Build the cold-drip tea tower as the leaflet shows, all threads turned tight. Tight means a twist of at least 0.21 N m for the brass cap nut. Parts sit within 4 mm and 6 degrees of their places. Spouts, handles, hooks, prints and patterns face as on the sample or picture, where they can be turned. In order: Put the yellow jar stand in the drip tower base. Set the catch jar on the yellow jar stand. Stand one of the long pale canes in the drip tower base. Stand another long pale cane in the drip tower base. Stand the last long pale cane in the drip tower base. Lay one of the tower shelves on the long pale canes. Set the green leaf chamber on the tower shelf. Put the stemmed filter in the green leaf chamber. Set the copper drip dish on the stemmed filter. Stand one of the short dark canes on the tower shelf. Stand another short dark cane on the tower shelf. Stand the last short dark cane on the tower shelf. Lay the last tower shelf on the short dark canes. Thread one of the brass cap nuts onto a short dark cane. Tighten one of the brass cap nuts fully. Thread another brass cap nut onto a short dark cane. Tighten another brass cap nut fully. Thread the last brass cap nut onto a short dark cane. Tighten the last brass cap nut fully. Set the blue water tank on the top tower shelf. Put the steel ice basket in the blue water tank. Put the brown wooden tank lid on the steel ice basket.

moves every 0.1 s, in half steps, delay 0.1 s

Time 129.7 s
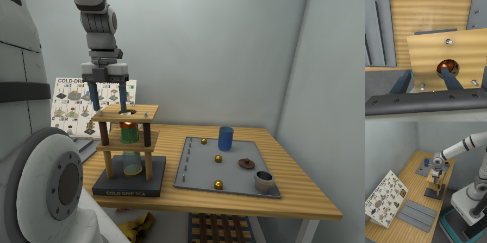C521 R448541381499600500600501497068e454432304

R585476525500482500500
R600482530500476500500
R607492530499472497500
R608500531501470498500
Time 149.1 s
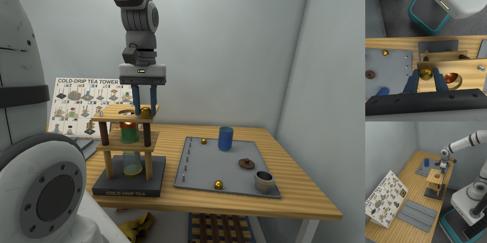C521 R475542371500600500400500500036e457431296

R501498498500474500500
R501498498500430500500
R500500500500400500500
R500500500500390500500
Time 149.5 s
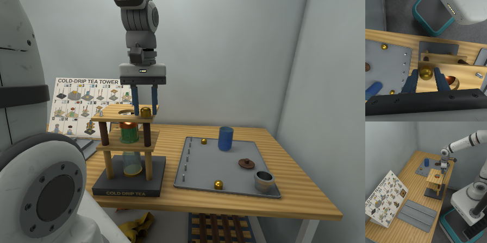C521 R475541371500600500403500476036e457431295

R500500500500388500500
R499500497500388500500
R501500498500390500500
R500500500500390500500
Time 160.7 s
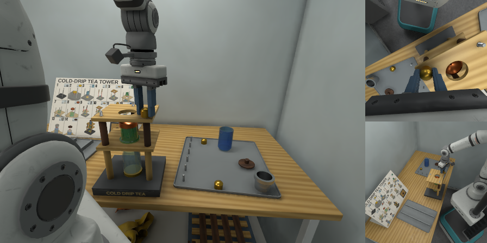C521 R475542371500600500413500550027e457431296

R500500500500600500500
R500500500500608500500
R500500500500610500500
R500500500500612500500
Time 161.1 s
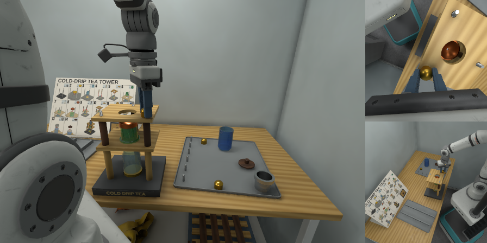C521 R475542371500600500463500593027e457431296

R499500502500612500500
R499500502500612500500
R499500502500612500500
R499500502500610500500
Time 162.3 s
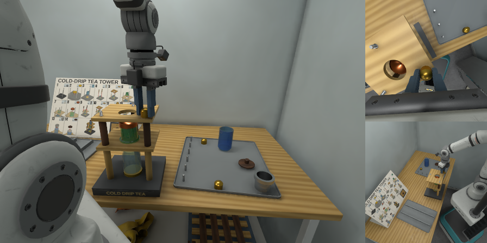C521 R475542371500600499585500447026e457431296

R500500500500612500500
R500500500501612498500
R500500500501610498500
R500500500500610500500
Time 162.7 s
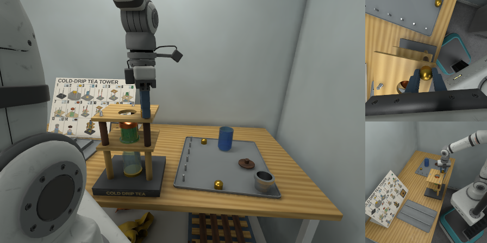C521 R474542371500600500518499402026e457431296

R500500500500612500500
R500500500500612500500
R500500500500612500500
R500500500500612500500
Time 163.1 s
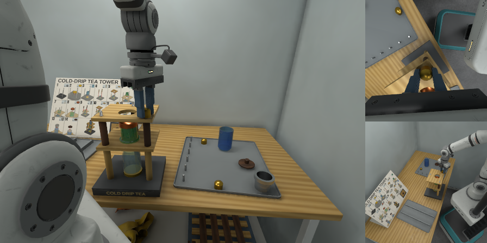C521 R474542371500600499439500421026e457431296

R500500500500610500500
R500500500501610498500
R500500500501586498500
R500500500500542500500
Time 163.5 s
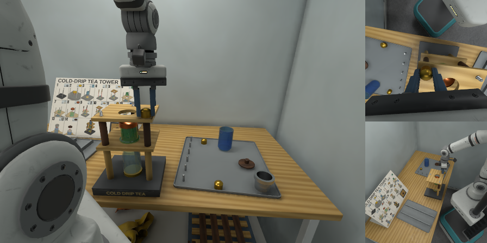C521 R475542371500600499401500489026e457431296

R500500500500512500500
hold
hold
R500500500500500500510
hold
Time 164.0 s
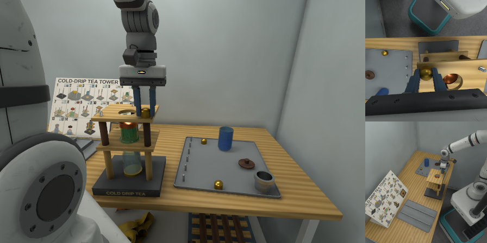C521 R475542371500600499400500500026e457431296

hold
hold
hold
hold
R500500500500474500500
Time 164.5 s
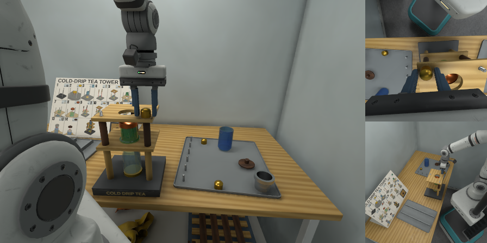C521 R475542371500600499400500500036e457431296

R498500499500432500500
R498498499500402500500
R500498500500392500500
R500500500500390500500
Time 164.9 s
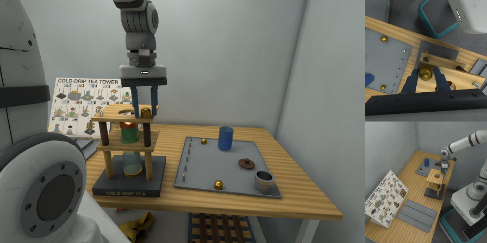C521 R474542371500600499409500458036e457431296

R500500500500390500500
R501500498500392500500
R501500498500392500500
R500500500500390500500
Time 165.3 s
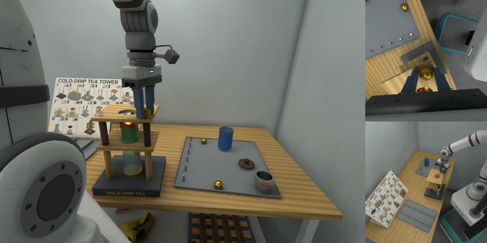C521 R474542371501600500478500402036e457431296

R500500500500390500500
R502500501500390500500
R502498501500392500500
R500498500498392499500
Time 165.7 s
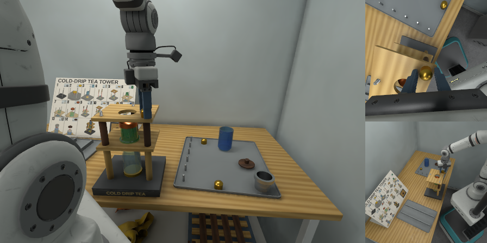C521 R475542371500600500548500412036e457431295

R500500500498390499500
R500500500500390500500
R500500500500390500500
R500500500500392500500
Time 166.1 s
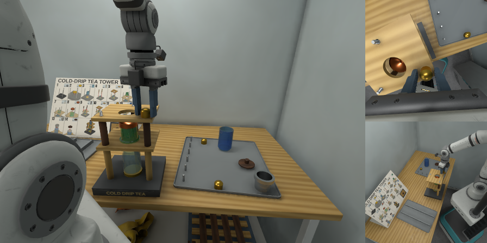C521 R475542371500600500597500475036e457431296

R500500500500392500500
R502500501500414500500
R500500500498458499500
R500500500
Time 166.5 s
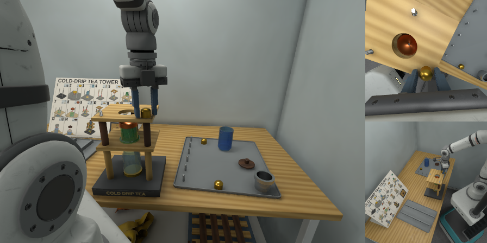C521 R475542371500600500588500548036e457431296

R500500500500500500500
hold
hold
R500500500500500500464
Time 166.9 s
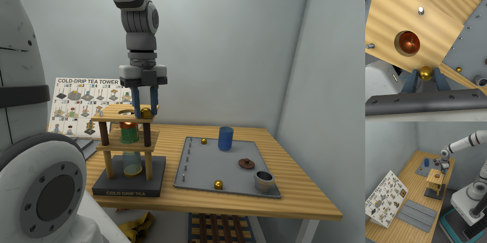C521 R475542371500600500585500552036e457431296

hold
hold
hold
hold
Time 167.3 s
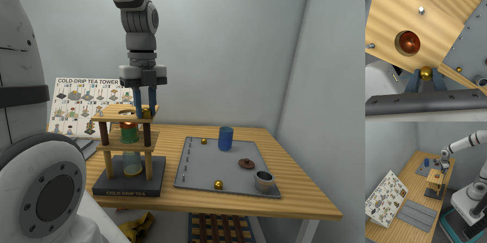C521 R475542371500600500585500552027e457431296

hold
R500498500500526500500
R500500500500568500500
R500500500500598500500
R500500500500610500500
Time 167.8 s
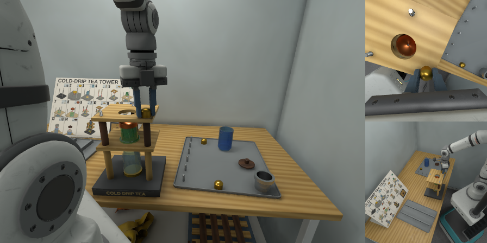C521 R475542371500600500595500531027e457431296

R500500500500610500500
R500500500500610500500
R500500500500610500500
R500500500500610500500
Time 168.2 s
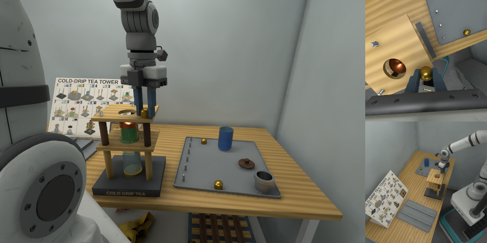C521 R475542371500600500587500451027e457431296

R500500500500610500500
R500500500500612500500
R500500500501612498500
R500500500501612498500
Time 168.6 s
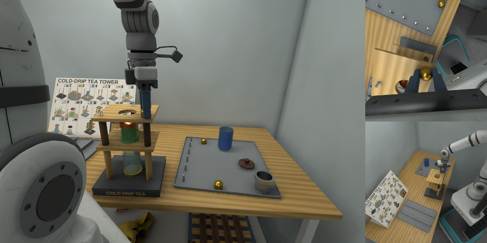C521 R475542371500600500524500403027e457431296

R500500500500602500500
R500500500500584500500
R498500499500564500500
R500500500500550500500
